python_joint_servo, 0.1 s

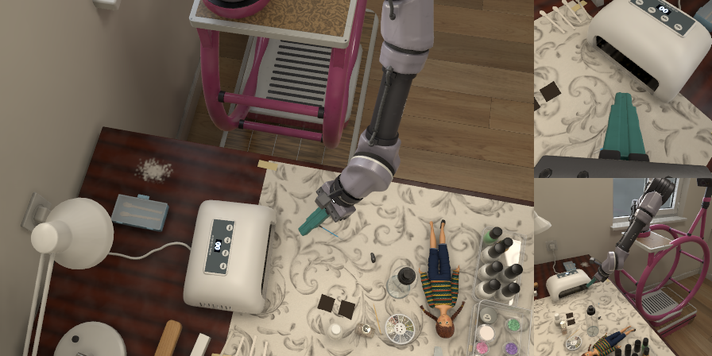R joints -68 65 -34 102 165 -31 128, 735 169 851, 43 -50 -76, -75 -66 1, 0. Camera 1077 250 2098, -33 -14 -93, -21 97 -7
arm.servo_j([-1.185, 1.134, -0.585, 1.773, 2.880, -0.547, 2.237])
arm.gripper.move(0.000)

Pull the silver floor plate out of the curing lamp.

arm.servo_j([-1.065, 1.153, -0.484, 1.668, 2.890, -0.720, 2.410])
